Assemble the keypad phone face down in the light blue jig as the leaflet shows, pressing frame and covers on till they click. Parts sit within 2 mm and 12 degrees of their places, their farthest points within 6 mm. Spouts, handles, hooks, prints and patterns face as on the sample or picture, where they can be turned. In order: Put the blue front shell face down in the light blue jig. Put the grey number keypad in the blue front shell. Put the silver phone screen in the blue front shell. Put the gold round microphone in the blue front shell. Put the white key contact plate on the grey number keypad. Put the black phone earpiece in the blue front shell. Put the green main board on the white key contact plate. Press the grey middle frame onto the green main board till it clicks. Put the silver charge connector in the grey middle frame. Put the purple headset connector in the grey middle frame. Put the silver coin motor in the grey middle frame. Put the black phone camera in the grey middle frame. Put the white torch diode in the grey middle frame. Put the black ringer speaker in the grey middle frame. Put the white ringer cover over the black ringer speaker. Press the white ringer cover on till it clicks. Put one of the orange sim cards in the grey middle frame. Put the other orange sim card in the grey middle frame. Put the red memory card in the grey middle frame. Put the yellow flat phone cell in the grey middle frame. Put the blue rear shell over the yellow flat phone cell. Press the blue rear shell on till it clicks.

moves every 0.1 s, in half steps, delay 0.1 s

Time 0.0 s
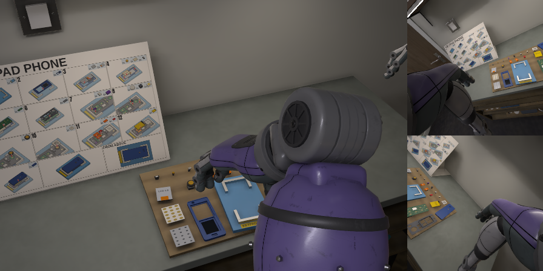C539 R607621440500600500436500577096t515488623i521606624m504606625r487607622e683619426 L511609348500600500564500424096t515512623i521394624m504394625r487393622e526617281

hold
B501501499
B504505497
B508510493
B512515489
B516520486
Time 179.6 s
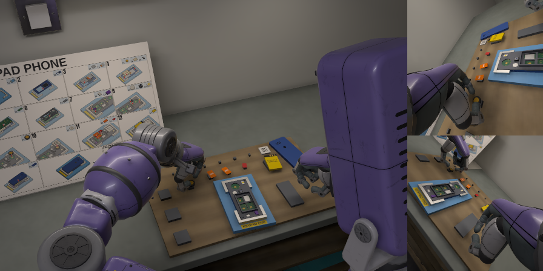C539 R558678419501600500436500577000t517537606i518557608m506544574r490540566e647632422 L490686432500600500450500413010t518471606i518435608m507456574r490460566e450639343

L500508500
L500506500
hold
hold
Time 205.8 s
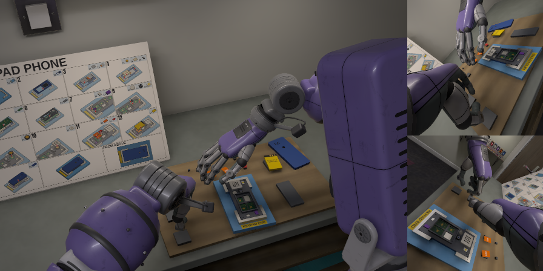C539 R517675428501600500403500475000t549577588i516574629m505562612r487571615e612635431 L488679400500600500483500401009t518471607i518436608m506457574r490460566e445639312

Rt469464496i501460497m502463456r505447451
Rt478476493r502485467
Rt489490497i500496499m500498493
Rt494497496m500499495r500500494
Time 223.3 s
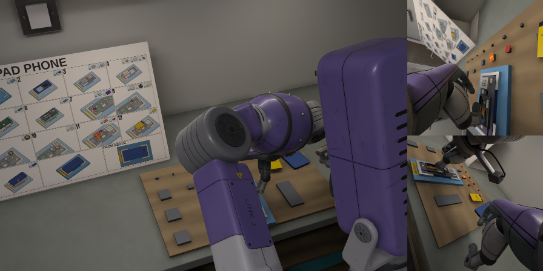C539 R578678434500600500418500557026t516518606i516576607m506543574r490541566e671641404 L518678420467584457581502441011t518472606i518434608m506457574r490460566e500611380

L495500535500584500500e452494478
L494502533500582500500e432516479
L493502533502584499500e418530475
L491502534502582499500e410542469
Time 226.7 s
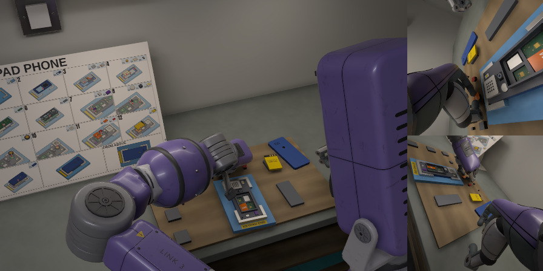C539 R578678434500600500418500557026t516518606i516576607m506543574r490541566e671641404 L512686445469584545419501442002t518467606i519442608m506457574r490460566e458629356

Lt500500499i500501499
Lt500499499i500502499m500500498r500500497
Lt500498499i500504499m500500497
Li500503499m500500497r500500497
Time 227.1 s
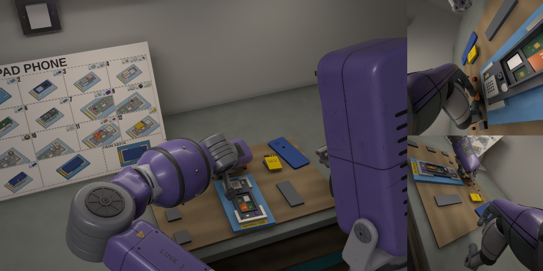C539 R578678434500600500418500557026t516518606i516576607m506543574r490541566e671641404 L512686445469584545419501442002t518467606i518442608m506457572r490460564e458629356

Lm500500497r500500497
Lm500500497r500499498
Lr500499498
hold
L500498500
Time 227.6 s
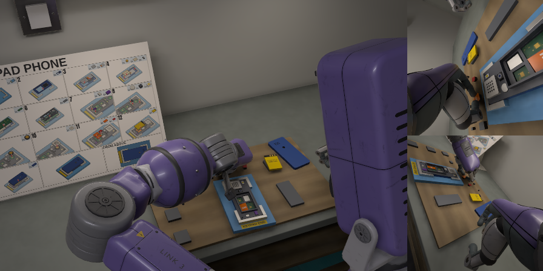C539 R578678434500600500418500557026t516518606i516576607m506543574r490541566e671641404 L512686445469584545419501442002t517467607i518443608m506457568r490459561e458629356

L500496500
L500494500
L498490501
L498488501
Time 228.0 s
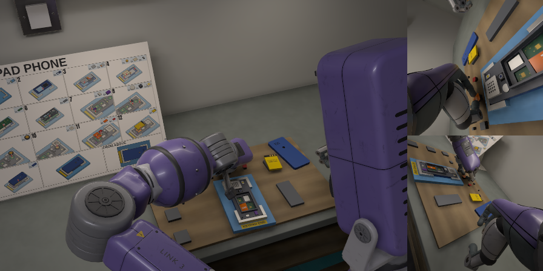C539 R578678434500600500418500557026t516518606i516576607m506543574r490541566e671641404 L512686445469584545419501442002t517467607i518443608m506457568r490459561e458628356

hold
hold
hold
L500490500
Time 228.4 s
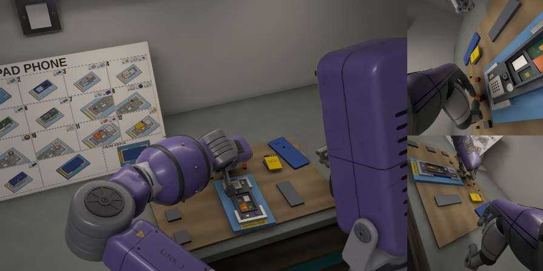C539 R578678434500600500418500557026t516518606i516576607m506543574r490541566e671641404 L512684445469584545419501442002t517467607i518443608m506457568r490459561e458628356

L502480499500498500500
L503476497500492500500
L505478495500486500500
L507480488500470500500
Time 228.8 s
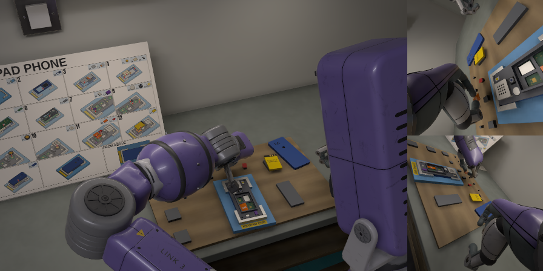C539 R578678434500600500418500557026t516518606i516576607m506543574r490541566e671641404 L512679444466584542424501435002t517467607i518443608m506457568r490459561e459626356

L512488482500452500500e523480523
L514494477500436500500e537474537
L516496475500428500500e551470548
L515498473500424500500e563472557
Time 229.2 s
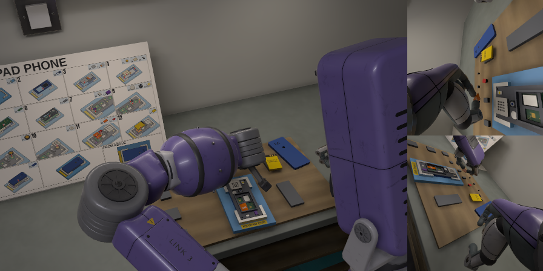C539 R578679434500600500418500557026t516518606i516576607m506543574r490541566e671641404 L514678439452584525455501411002t517467607i518443608m506457568r490459561e466621362

L515498473500422500500e570476559
L515500471500420500500e577484560
L513500472500420500500e577488553
L513500472498422501500e576496550
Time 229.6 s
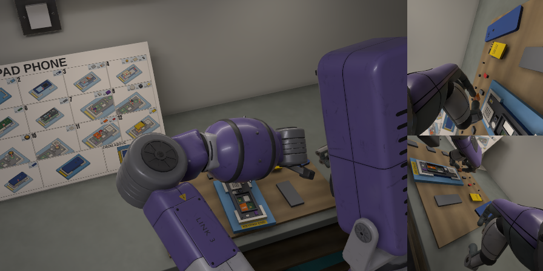C539 R578679434500600500418500557026t516518606i516576607m506543574r490541566e671641404 L517678432447584496512502401002t517467607i518443608m506457568r490459561e481617374

L513500472498422501500e568504543
L510502470498420501500e563510539
L509502471498422501500e561496527
L509502471500422500500e559488519
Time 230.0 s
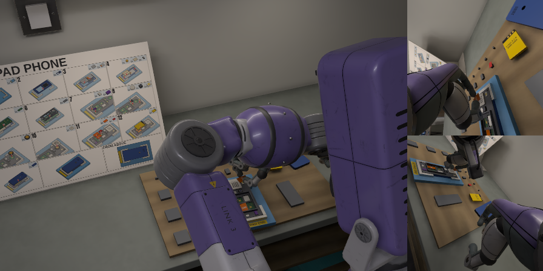C539 R578679434500600500418500557026t516518606i516576607m506543574r490541566e671641404 L519678425458584467563501423002t517467607i518443608m506457568r490459561e494617382

L509500471500422500500e553484512
L509500471500422500500e546486508
L506500469500422500500e540482503
L506500467500422500500e534482501
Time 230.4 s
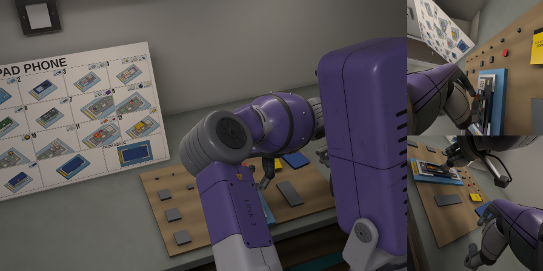C539 R578678434500600500418500557026t516518606i516576607m506543574r490541566e671641404 L522678418483584449596502470002t517467607i518443608m506457568r490459561e504614383

L506500467500426500500e523486500
L507504471500434500500e508494498
L506506476500442500500e498500499
L503508482499460498500
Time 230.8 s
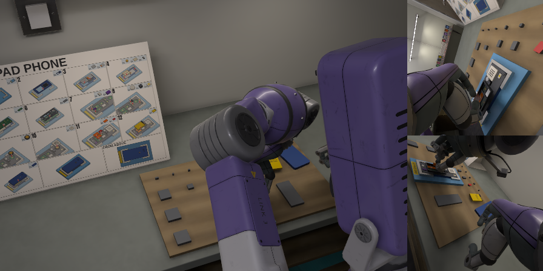C539 R578679434500600500418500557026t516518606i516576607m506543574r490541566e671641404 L524679411509585448598502520002t517467607i518443608m506457568r490459561e507612383

L501510489498478499500
L500510494498490501500
L499508498
hold
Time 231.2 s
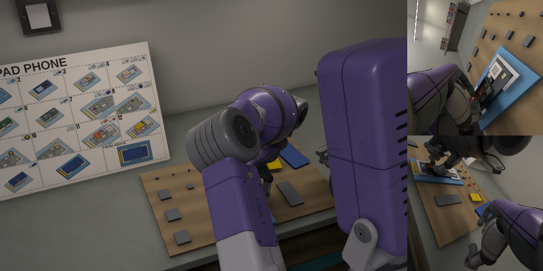C539 R578678434500600500418500557026t516518606i516576607m506543574r490541566e671641404 L524681410514584448595502530002t517467607i518443608m506457568r490459561e505613383

hold
hold
L500502500e492508502
L500506500502500499500e490510503
hold
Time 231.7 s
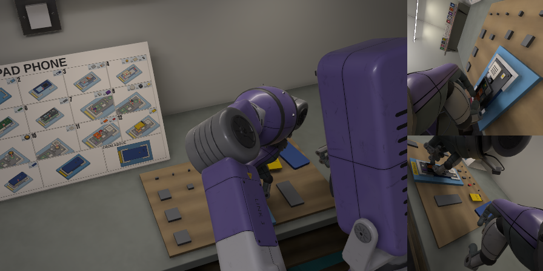C539 R578678434500600500418500557026t516518606i516576607m506543574r490541566e671641404 L524681410514584448595502530002t517467607i518443608m506457568r490459561e504615384

L500504500
hold
hold
hold
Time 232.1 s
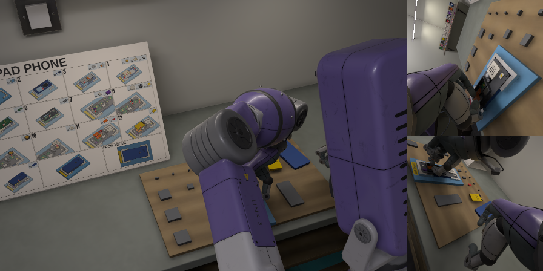C539 R578678434500600500418500557026t516518606i516576607m506543574r490541566e671642404 L524682410515585449595502530002t517467607i518443608m506457568r490459561e504615384

hold
L499500498
L500500500
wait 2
L501500502500502500500
hold
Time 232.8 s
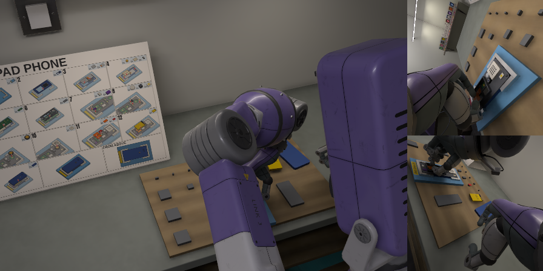C539 R578678434500600500418500557026t516518606i516576607m506543574r490541566e671642404 L524682410514585449595502530002t517467607i518443608m506457568r490459561e504615384

hold
hold
L501500502
L499500502500498500500
L500502500
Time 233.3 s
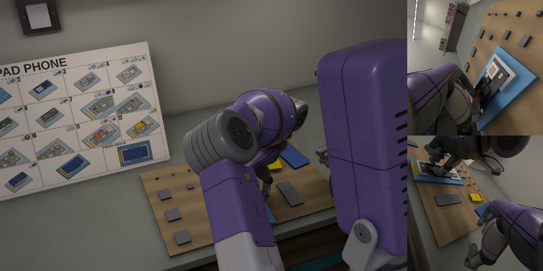C539 R578678434500600500418500557026t516518606i516576607m506543574r490541566e671642404 L524682410514585449596502530002t517467607i518443608m506457568r490459561e504615384

hold
L501500498
hold
hold
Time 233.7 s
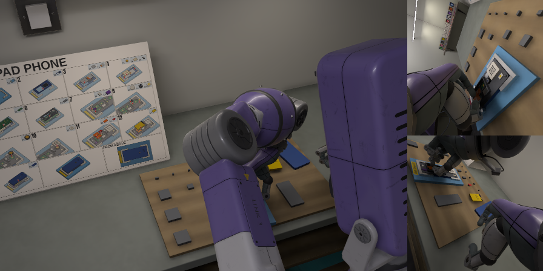C539 R578678434500600500418500557026t516518606i516576607m506543574r490541566e671642404 L524682410515585449595502530002t517467607i518442608m506457568r490459561e504615384

hold
L501500502500502500500
L501500502500504500500
hold
L499500498
hold
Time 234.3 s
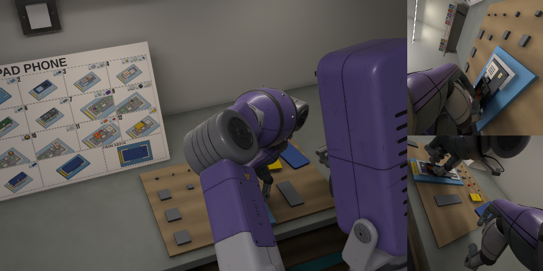C539 R578678434500600500418500557026t516518606i516576607m506543574r490541566e671642404 L524682410514585449596502528002t517467607i518442608m506457568r490459561e504615384

L499500498
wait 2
Li500502499
Lt500499500i500501500
Lt500501500i500499500
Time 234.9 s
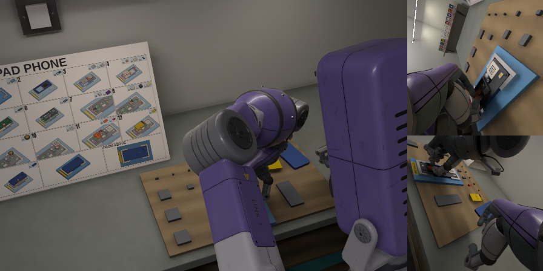C539 R578678434500600500418500557026t516518606i516576607m506543574r490541566e671642404 L524682410514585449596502528002t517467607i518442608m506457568r490459561e504615384

Lt500502500i500498500
Lt500503500i500497500
Lt500501500i499496500m500500502r500500502
Lm500500504r500501504
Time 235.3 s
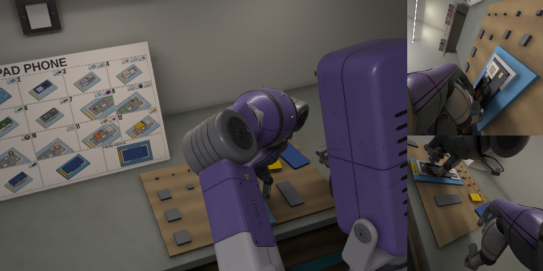C539 R578678434500600500418500557026t516518606i516576607m506543574r490541566e671642404 L524682410514585449596502528006t517469607i518439608m506457569r490459562e504615384

Lt500499500m500500505r500501504
Lm500500502
Lm500500502r500500502
Lr500500501
Rt500503500i500497500
Rt501508500i501492500 L500496500
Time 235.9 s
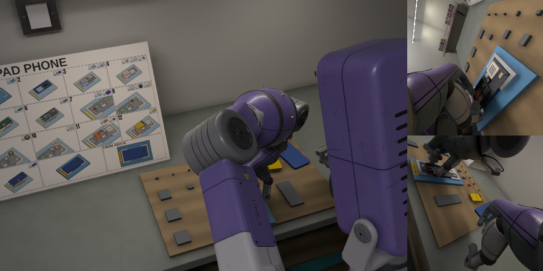C539 R578678434500600500418500557024t516520606i516574607m506543574r490541566e671642404 L524682410514585449596502528006t517468607i518437608m506457573r490460566e504615384

Rt501511500i501488500 L500490500500502500500
Rt501509500i501489500 L498484499500508500500
R498500501i501495500 L491486496504516501500
R490498503502496499500t500504500i500497500 L481488493509532502500e477480484
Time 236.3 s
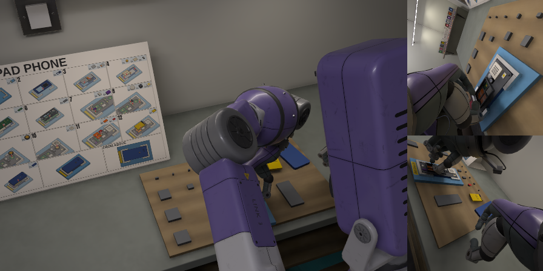C539 R578678434500600500418500557008t517530607i518563608m506543574r490541566e670642404 L523679409509586450598502520006t517468607i518437608m506457573r490460566e504613382

R477496506505492496500t500496499i501497499 L473492491513548501500m500499501e466472474
R455496510511484493500t501505496i502488495m500501498r500500498 L463494487518564499500e455460458
R434496516518478491500t500501500i500499500m500501500r500499500 L456498483522576496500i500501499e432468448
R413496522524472489500 L453498482521580494500e409486442
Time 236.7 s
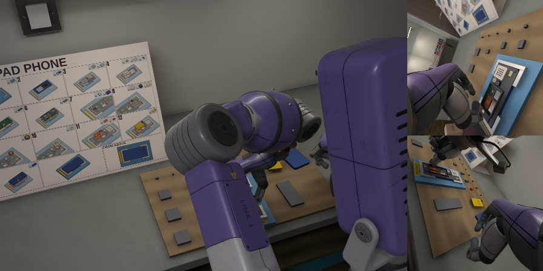C539 R567677437505599510411499546003t518533605i519557606m506544573r490540565e663638412 L514678407488592462596501471006t517468607i518438608m506456574r490460566e493606375

R397498524530466488500t500500501i499502501m500500501r500500501 L452498482520582490500e393498430
R391502526530462490500t500500501i499502501m500500501 L449500481519580486500e380522417
R393502525531462493500e405480545 L451500480517580485500e364558405
R395502527532464495500e411484537 L451500480514580484500e358600390
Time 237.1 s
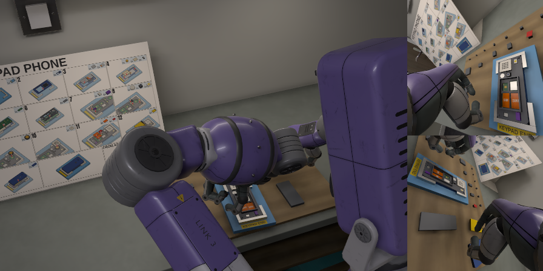C539 R547677443507595530403499524005t517532607i518560607m506544574r490540566e642633424 L505678405482597482568500427006t517468607i518438608m506456574r490460566e468611358

R397504526532464497500e415494530 L445500482513580480500e370616361
R409510523529468498500e427504522 L443500482509578479500e399612343
R426516518525474501500e440510515 L444502484507578479500e435594340
R450522514517482502500 L451502487503570481500
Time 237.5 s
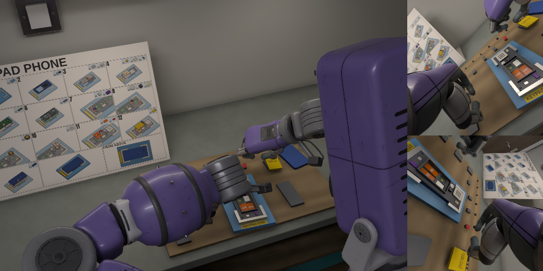C539 R526680449498586552400499498005t517532607i518561608m506544574r490540566e626632429 L493679401492600499509500400006t517468607i518438608m506456574r490460566e446634327

R471526508511488501500 L460502490500558484500
R489522505 L472502495499540488500
R497518503 L481502497500524492500
L491502498501510496500
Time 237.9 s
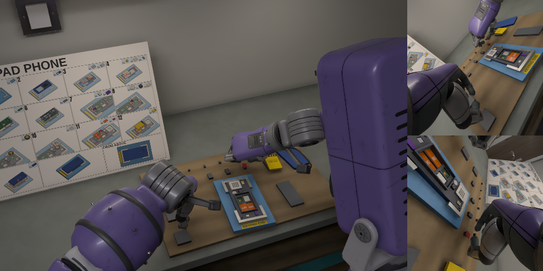C539 R523684450496584554400499495005t517532607i518561608m506544574r490540566e623635431 L488679400500600500483500401006t517468607i518438608m506456574r490460566e445640313

hold
R502500499 L500500500500500500500
hold
hold
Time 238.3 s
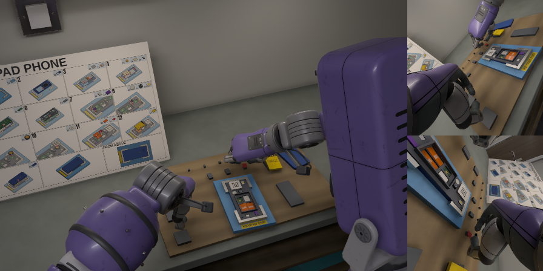C539 R523684450496584554400499495005t517532607i518561608m506544574r490540566e623636431 L488679400500600500483500401006t517468607i518438608m506456574r490460566e444640312

hold
R500504500
R500508500
R500510500
R500508500
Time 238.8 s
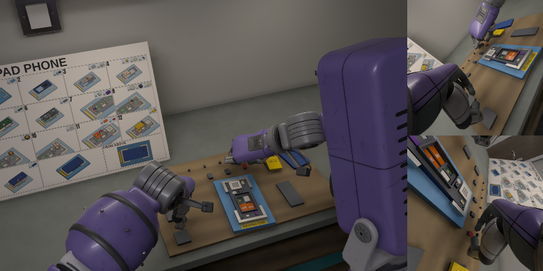C539 R523685450496584554400499495005t517532607i518561608m506544574r490540566e623636431 L488679400500600500483500401006t517468607i518438608m506456574r490460566e445640312

R500506500
R500504500
hold
hold
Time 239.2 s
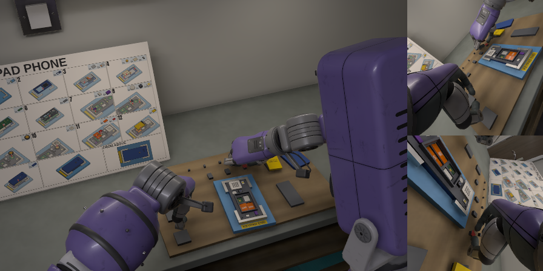C539 R523686450496584554400499495005t517532607i518561608m506544574r490540566e623637431 L488679400500600500483500401006t517468607i518438608m506456574r490460566e444640312

Rt500503499i500497500
Rt500505499i500495500
Rt500505500i501495500
Ri501495500
Rt500498500i500499500
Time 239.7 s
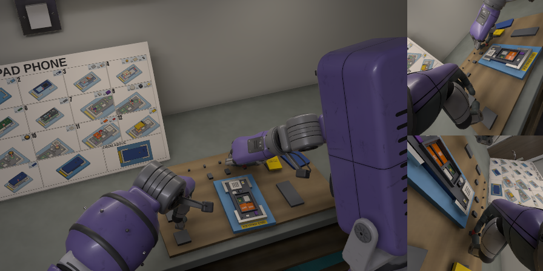C539 R523686450496584554400498495000t517536607i519557608m506544574r490540566e623637431 L488679400500600500483500401006t517468607i518438608m506456574r490460566e444640312

Rt500499498i500498498m500500499r500500499
Rm500500497r500500497
Rt500502499i500497499
Rm500500497r500500497
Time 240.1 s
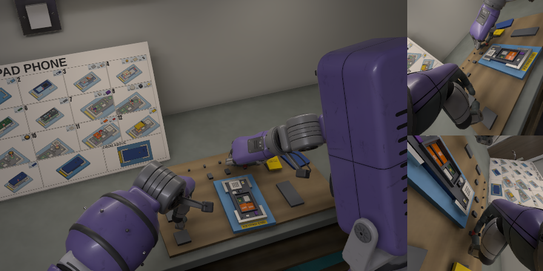C539 R523686450496584554400499495000t517535606i519556607m506544572r490540564e623637431 L488679400500600500483500401006t517468607i518438608m506456574r490460566e444640312

Rm500500497r500500497
Rm500500497r500501498
Rr500501498
R500498500
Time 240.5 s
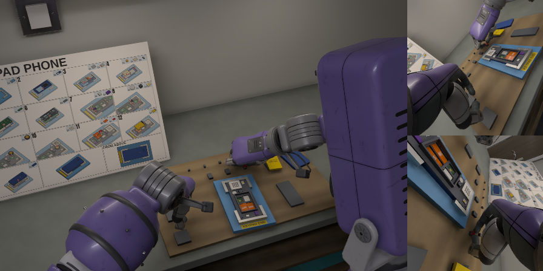C539 R523686450496584554400499495000t517535606i519555608m506544569r490541561e623637431 L488679400500600500483500401006t517468607i518438608m506456574r490460566e444640312

hold
R500496500
R500494500
R500490500
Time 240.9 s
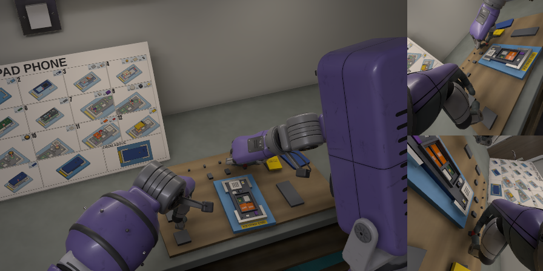C539 R523685450496584554400499495000t517535606i519555608m506544568r490541560e623637431 L488679400500600500483500401006t517468607i518438608m506456574r490460566e444640312

R500490500
hold
hold
hold
R500490500
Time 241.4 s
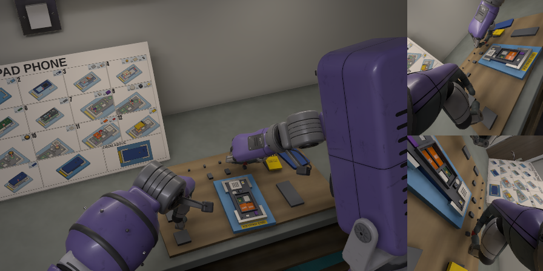C539 R523684450496584554400499495000t517535606i519555608m506544568r490541560e623636431 L488679400500600500483500401006t517468607i518438608m506456574r490460566e444640312

R499482498
R498476492
R497478480500496500500
R493484458498492501500
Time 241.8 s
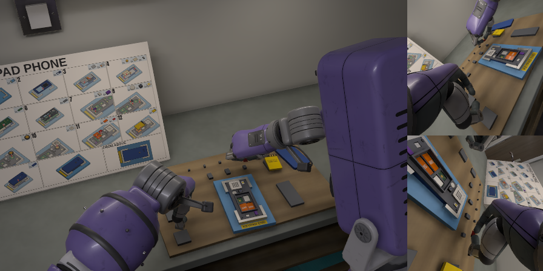C539 R523679447495584554400498493000t517535606i519555608m506544568r490541560e623634430 L488679400500600500483500401006t517468607i518438608m506456574r490460566e444640312

R488490435498490501500e491484498
R485494415498486501500e483482498
R484498405498484499500
R486502411498486499500
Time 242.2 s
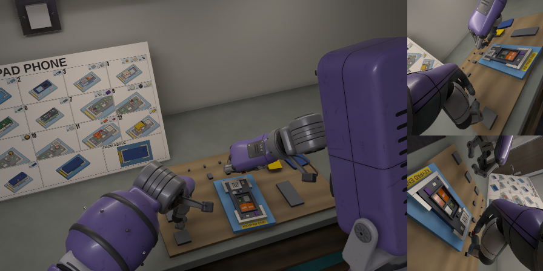C539 R520678431490585552401498484000t517535606i519555608m506544568r490541560e620631430 L488679400500600500483500401006t517468607i518438608m506456574r490460566e444640312

R488504427500488500500
R492508450500490500500
R496510470498494501500
R496510487
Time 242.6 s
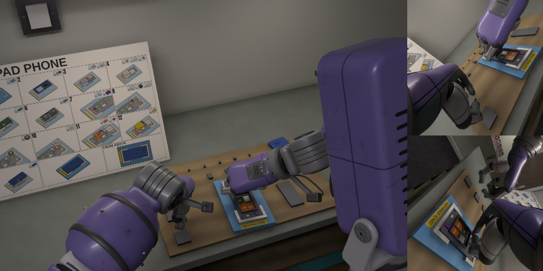C539 R518680419487585551403498478000t517535606i519555608m506544568r490541560e616631431 L488679400500600500483500401006t517468607i518438608m506456574r490460566e444640312

R498508494
hold
hold
hold
R500502500504502499500
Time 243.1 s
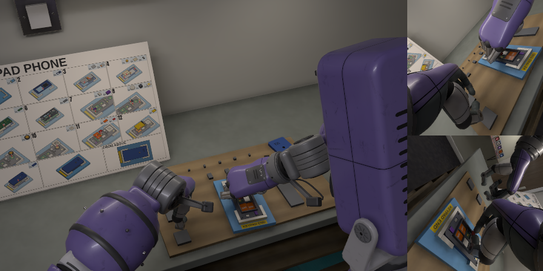C539 R518681418486585551403498478000t517535606i519555608m506544568r490541560e615632431 L488679400500600500483500401006t517468607i518438608m506456574r490460566e444640312

R500504500506504500500
R500504500504504501500
R501504502
hold
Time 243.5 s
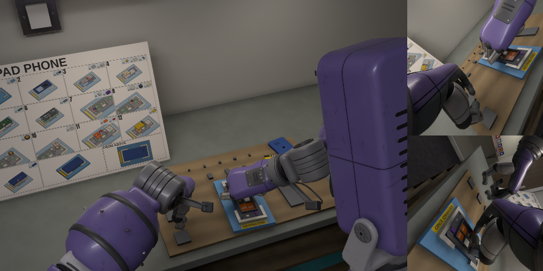C539 R518681419488583554402499480000t517535606i519555608m506544568r490541560e614632431 L488679400500600500483500401006t517468607i518438608m506456574r490460566e444640312

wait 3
R501500502
hold
R499500498
hold
hold
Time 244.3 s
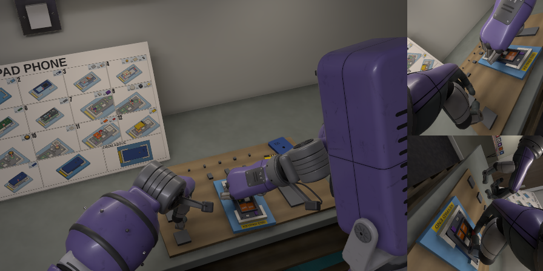C539 R518681418488583554402498480000t517535606i519555608m506544568r490541560e614632431 L488679400500600500483500401006t517468607i518438608m506456574r490460566e444640312

hold
Rt500501499i500498499
Rt499500500i500499500
Rt500499500i500501500
Rt500498500i500502500
